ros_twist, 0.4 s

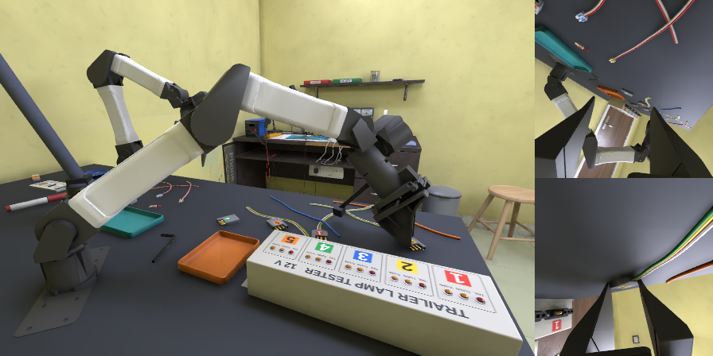R 649 -404 14, 43 -57 -70, 80 59 1, 37. L 275 83 96, -1 -79 -61, 95 18 -25, 75. Camera 254 -734 279, 31 91 -30, 95 -33 -2

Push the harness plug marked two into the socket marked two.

right_twist: {linear: {x: -0.056, y: 0.000, z: 0.006}, angular: {x: 0.02, y: 0.06, z: -0.24}}
right_gripper: {position: 0.034}
left_twist: {linear: {x: 0.000, y: 0.000, z: 0.000}, angular: {x: 0.00, y: 0.00, z: 0.00}}
left_gripper: {position: 0.075}
